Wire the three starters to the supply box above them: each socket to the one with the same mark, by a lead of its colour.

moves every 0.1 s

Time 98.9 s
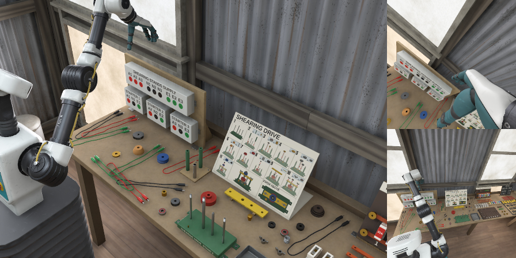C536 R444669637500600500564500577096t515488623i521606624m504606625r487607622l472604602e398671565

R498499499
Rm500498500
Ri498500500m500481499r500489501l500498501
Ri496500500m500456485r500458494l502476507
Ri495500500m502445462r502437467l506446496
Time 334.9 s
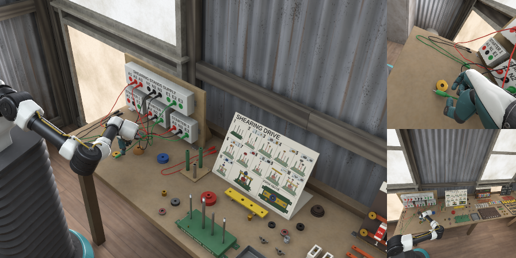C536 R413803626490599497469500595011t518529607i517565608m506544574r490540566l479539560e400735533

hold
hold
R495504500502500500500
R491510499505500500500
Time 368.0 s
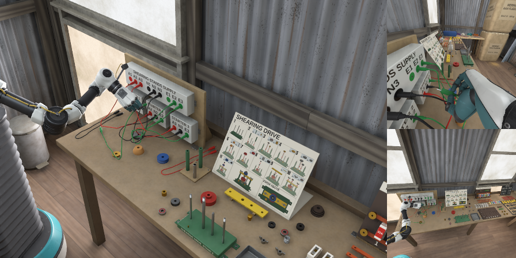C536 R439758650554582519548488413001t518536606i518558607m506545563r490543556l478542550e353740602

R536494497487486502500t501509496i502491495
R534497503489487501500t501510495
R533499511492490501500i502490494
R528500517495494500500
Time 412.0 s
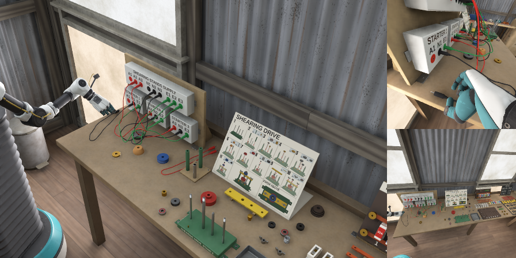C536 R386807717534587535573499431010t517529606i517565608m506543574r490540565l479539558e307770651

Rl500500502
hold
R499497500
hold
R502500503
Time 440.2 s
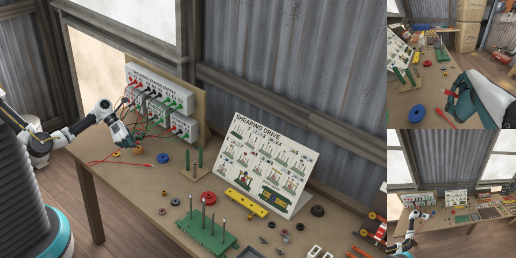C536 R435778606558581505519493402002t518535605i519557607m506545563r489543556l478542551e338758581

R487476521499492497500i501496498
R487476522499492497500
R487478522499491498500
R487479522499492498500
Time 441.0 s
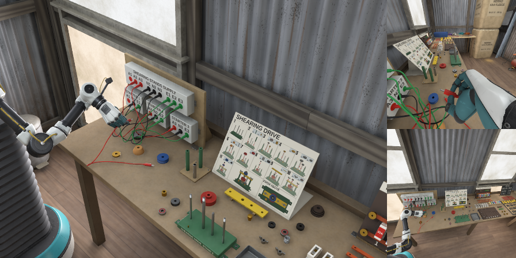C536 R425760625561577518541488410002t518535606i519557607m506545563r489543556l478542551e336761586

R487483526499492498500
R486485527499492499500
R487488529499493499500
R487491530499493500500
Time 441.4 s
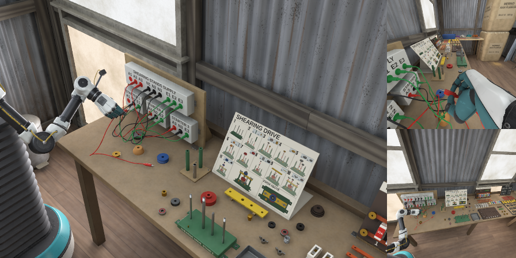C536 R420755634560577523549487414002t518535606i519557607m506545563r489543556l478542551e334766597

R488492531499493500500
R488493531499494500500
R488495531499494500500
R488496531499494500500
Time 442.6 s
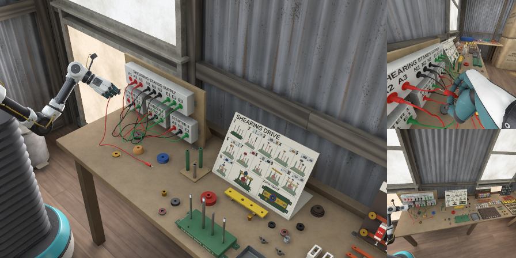C536 R407752674552580530569482430002t518534607i519557607m506545563r489543556l478542551e317770638

R492501533495497502500
R493503539493498503500
R494507549489499504500
R500507553488499504500
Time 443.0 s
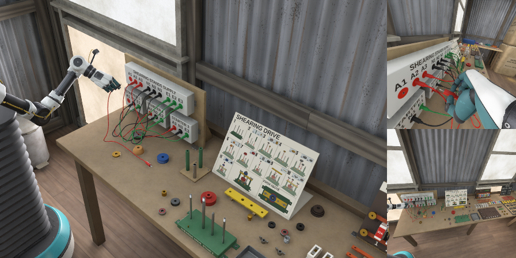C536 R404754687548584524571479433002t518534606i519557607m506545563r489543556l478542551e313764652

R508505546492499503500i501494497
R515503534496500502500t501506498
R518502525t501507497i501493496
R514501515t501508497i501492496
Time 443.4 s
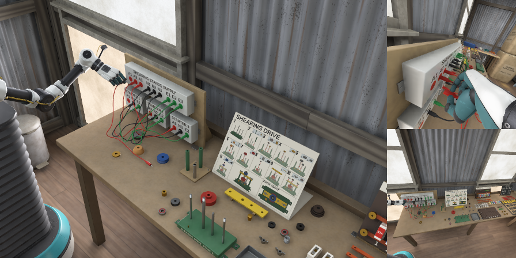C536 R410757706545588515572474436002t518534606i519557607m506545563r489543556l478542551e318753662

R506499507t501509496i501491495
Rt501508497
Rt500504499i501495497
hold
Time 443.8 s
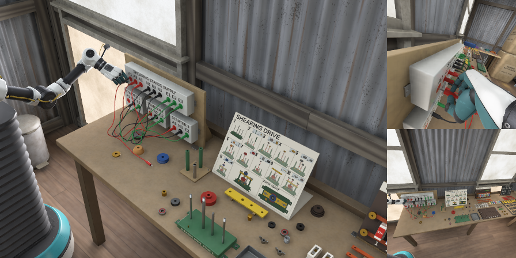C536 R411757708545588515572475436002t518534606i519557607m506545563r489543556l478542551e319751663

hold
hold
hold
hold
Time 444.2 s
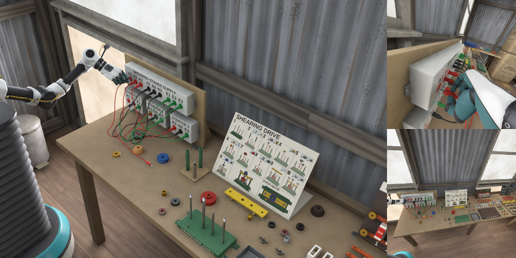C536 R411757708545588515572475436002t518534607i519557607m506545563r489543556l478542551e319751663

R500498499500500499500
R501499498
R501499499500501499500
R501498500
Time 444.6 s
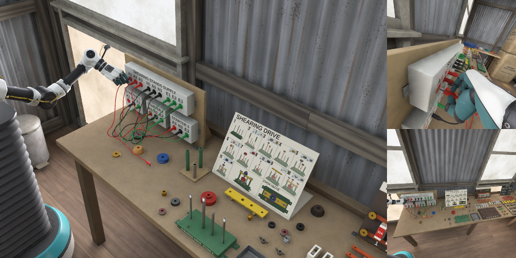C536 R412757707546588515572474435002t518534607i519557607m506545563r489543556l478542551e319751663

R501497502
R501497503
R500496503
R500495502
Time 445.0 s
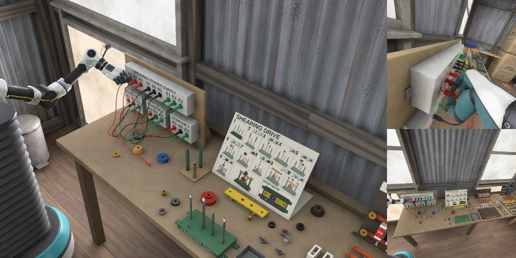C536 R413757708546588515571474435002t518534607i519557607m506545563r489543556l478542551e320750663

hold
R499497501
hold
hold
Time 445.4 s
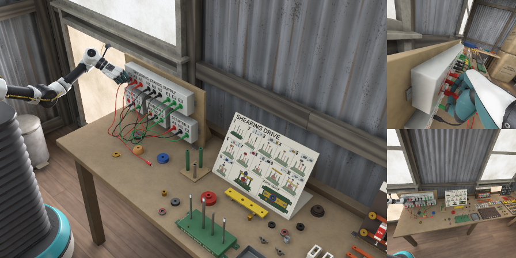C536 R413756708546588515571474435002t518534607i519557607m506545563r489543556l478542551e320749664

Rt501505498
Rt501506497i501493496
Rt502508496i502492495
R499498501t502512494i503489493m500500501r500500501
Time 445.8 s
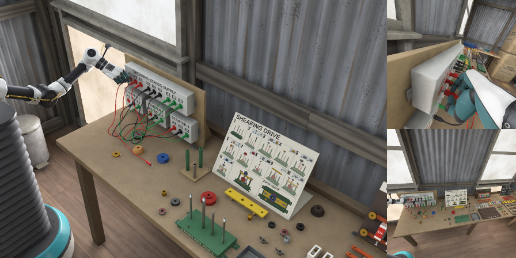C536 R413756708546588515571474435002t518534606i519557607m506545563r489543556l478542551e320749664

R500498502t503519489i504482487l501500501
R500498503t504526483i503476480
R499499505t505526482i499477481
R500498505t506526482i503479484m500500499r500500499l500500499
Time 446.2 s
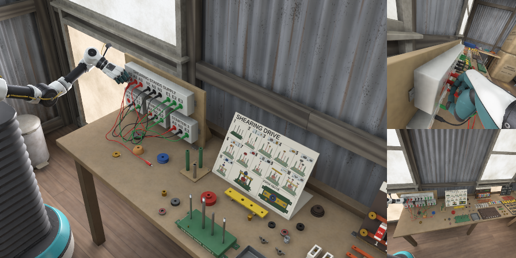C536 R414756710546588515571474435000t518538605i520549602m506545564r490543557l478542552e321748664

R501498504t503518488i502489496m500501498r500501498
R500498503t502516490i502490496
R500498502t499503501i499501505m500498512r500497510l501497509
R500498503t499503501
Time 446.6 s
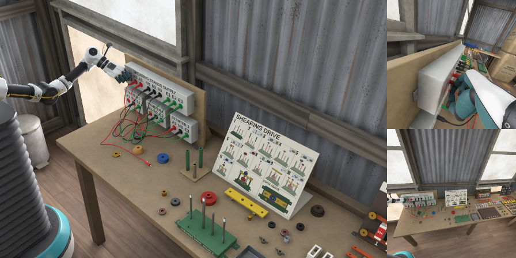C536 R415756711546588515572474435000t517539607i520550606m506543568r490541561l478539555e321746665

R500498504t501506497i501496499m500499509r500498508l501498506
Rt503518488i503486490m500501499r500501500l500501499
Rt505524481i505480484m500500497r500500497l501500497
Rt503519487i503484488m500500497r500500497l501501497
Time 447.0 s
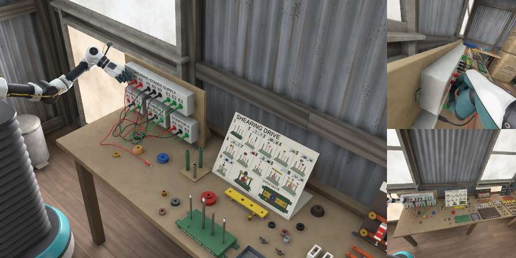C536 R415756712546588515571474435000t517542606i520550607m506543571r490541563l479539557e322745666

Rt503513491i503488492m500500497r500500497l501501498
Rt502508494i502493495m500500497r500500497l501501498
R497498499t501503497i501498498m500500497r500500497l500500498
R490497491t501500499i501501500m500500497r500501497l500500498
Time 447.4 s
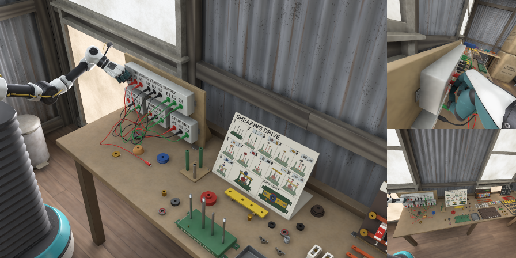C536 R415756712546588515572474435000t517540606i520551607m507543567r490541559l479540554e322746666

R480496480t501500499m500500497l500500498
R471497469502501500500m500501498l500501499
R468498463505502501500m500501500r500501500l500501500
R471500464507502501500t500498500i500503501m500500503r500500502l500500501
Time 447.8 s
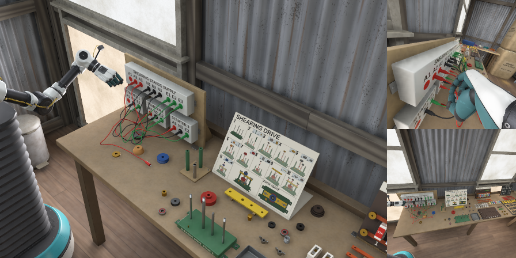C536 R404756699545587519571477433000t517539606i520552607m507544565r490542558l478541553e314757660

R476502469508502502500t500491501i499511501m500500506r500498503l501499504
R480503472508502502500t500486502i499517501m500500506r500499506l500499503
R480503472508503502500t500487500i498515500m500500506r500499505l501498503
R476503465510503502500i498508500r500500504l500499503
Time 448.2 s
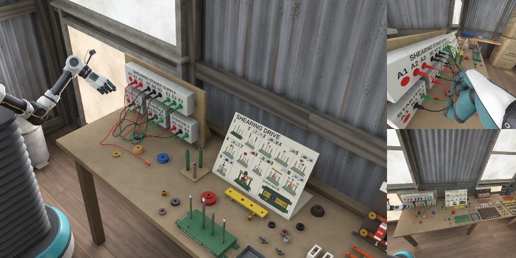C536 R397757689544586527570486430014t517527607i519567608m507544572r490540564l479539556e308766652

R471504460512504502500t500498499i498502500
R474503463511503502500
R481501474508502501500r500500501l500500501
R490500487504501501500i500499500
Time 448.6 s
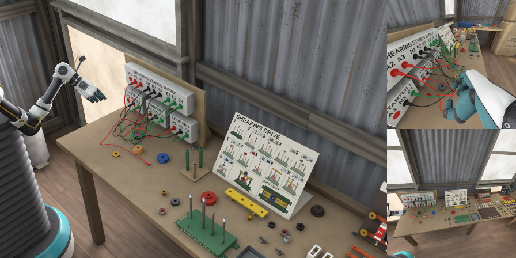C536 R387759675543581538567499426017t517525606i517569608m507544574r490540566l478539559e301774642

R495500496
Rt500501501i500499500
hold
Rt500501500
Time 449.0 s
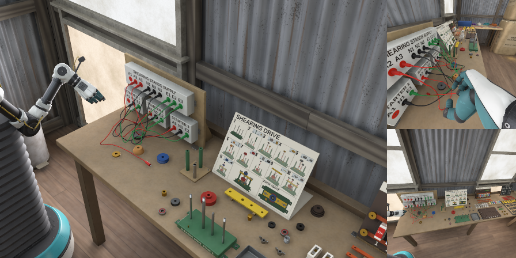C536 R386759675543582538567500426016t517526607i517568608m507544574r490540566l478539559e301775641

R499498500 B500498500
B499490500
B499478500
B498466500
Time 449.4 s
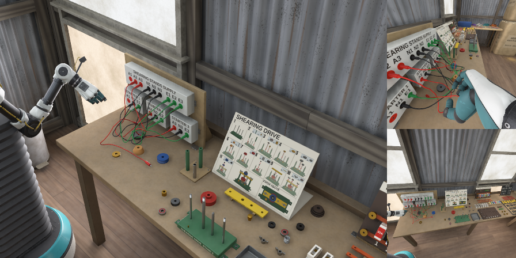C536 R389758672543582538567499425015t517526606i517568608m507544574r490540566l478539559e304775638

B497458500
B497456501
B498459501
B498465500
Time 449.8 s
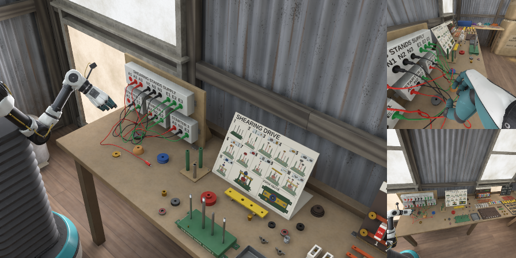C536 R404759658543582538567500426015t517526606i517568608m507544574r490540566l478539559e317775627

B498475500
B499489500
hold
hold
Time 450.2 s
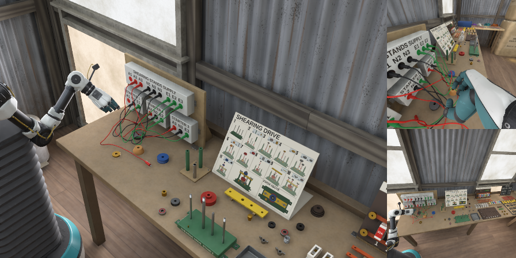C536 R406759656543582538567500426015t517526606i517568608m507544574r490540566l478539559e320774623

hold
hold
hold
hold
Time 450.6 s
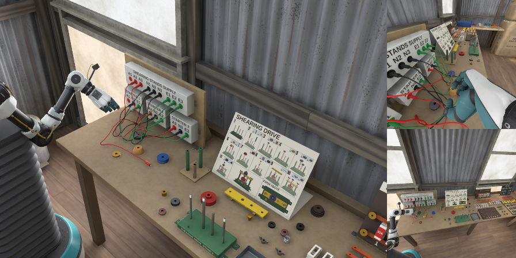C536 R407759656543582538567500426015t517526606i517568608m507544574r490540566l478539559e321775622

hold
hold
hold
hold
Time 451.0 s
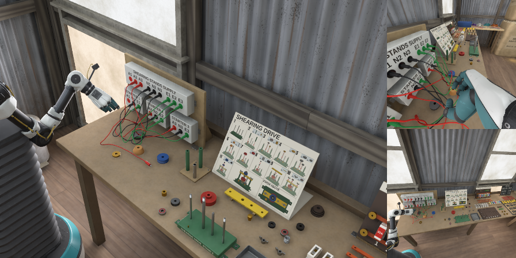C536 R406759656543582538567500426015t517526606i517568608m507544574r490540566l478539559e321775622

R502502491501503499500
R507507482501507498500
R512513470502511497500
R515517462502514497500
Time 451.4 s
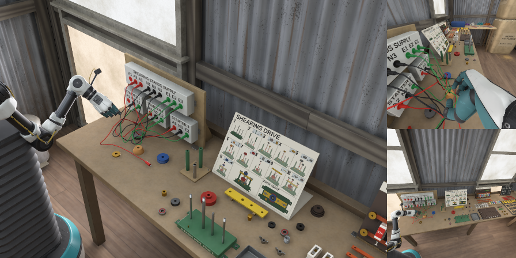C536 R410762649548580536560500420015t517526606i517568608m507544574r490540566l478539559e324777616

R518521457502516497500
R519522458502518497500
R521523462501519499500
R523522467500519500500
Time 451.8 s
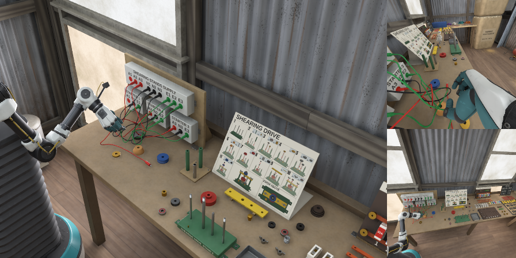C536 R418771632558578525540500408015t517526606i517568608m507544574r490540566l478539559e331779599

R524523471499518502500
R523523474499518503500
R522523477499518504500
R520522482499518504500
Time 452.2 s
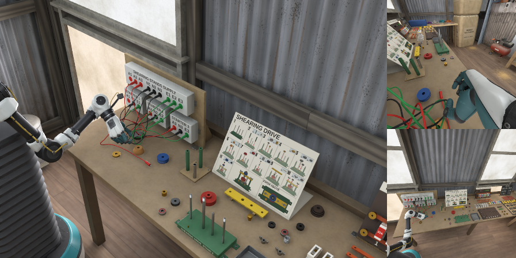C536 R429783619559581507512500401015t517526606i517568608m507544574r490540566l478539559e340775594

R517523487499518504500
R515523492500518505500
R513524497501518506500
R512523500501517506500
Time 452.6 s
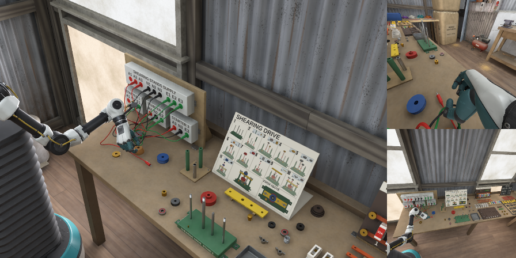C536 R436794616553585493486501401015t517526606i517568608m507544574r490540566l478539559e348770601

R509526500500515505500
R507529500500513504500
R504528500501508503500
R501523500501504501500
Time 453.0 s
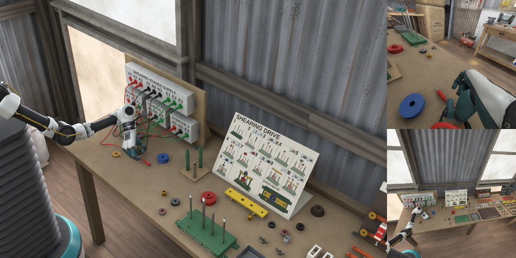C536 R439805616546587486471500404015t517526606i517568608m507544574r490540566l478539559e353764610

R499513499
R498504499
hold
hold
hold
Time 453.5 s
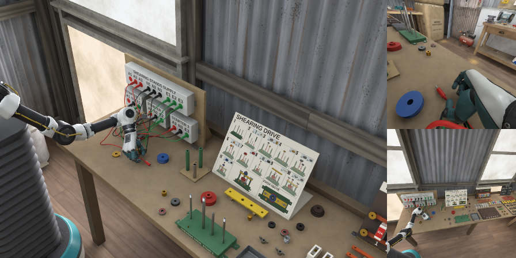C536 R439808616547587486470500404016t518525606i517568608m507544574r490540566l478539559e353764610

R507503496
R514507494
R516510493t499502500
R511512495499500501500
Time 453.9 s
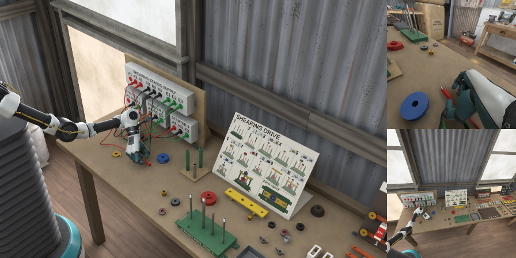C536 R443810614547587486470500404016t518525607i517568608m507544574r490540566l478539559e357760612

R507512496
R503511497
R500507498
Rt498503499
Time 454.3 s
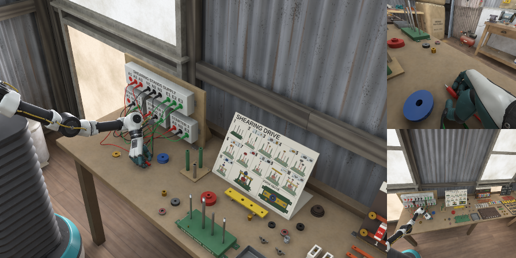C536 R446814614546587485470500404017t518525607i517568608m507544574r490540566l478539559e359756615

Rt499501499i501495500
hold
Ri500495500
Ri500495500
